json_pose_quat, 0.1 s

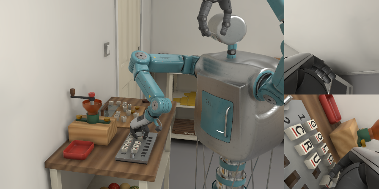R 428 -170 884, -27 -30 -92, 77 -64 -2, 12, tips 15 28 124, 15 65 125, 7 45 63. L 451 300 1406, 0 0 -100, -100 0 0, 45, tips 15 -17 124, 21 -77 125, 4 -77 125. Base. Camera 985 899 1471, -45 -84 -30, -89 47 1
{"right": {"position": [0.428, -0.170, 0.884], "rotation": [0.080, 0.886, 0.415, -0.189], "gripper": 0.012, "thumb": [0.015, 0.028, 0.124], "index": [0.015, 0.065, 0.125], "middle": [0.007, 0.045, 0.063]}, "left": {"position": [0.451, 0.300, 1.406], "rotation": [0.000, -0.707, 0.707, 0.000], "gripper": 0.045, "thumb": [0.015, -0.017, 0.124], "index": [0.021, -0.077, 0.125], "middle": [0.004, -0.077, 0.125]}, "base": [0.000, 0.000, 0.000]}

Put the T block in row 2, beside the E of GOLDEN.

{"right": {"position": [0.427, -0.170, 0.884], "gripper": 0.015, "thumb": [0.015, 0.027, 0.124], "index": [0.015, 0.066, 0.125]}, "left": {"index": [0.021, -0.076, 0.125]}}
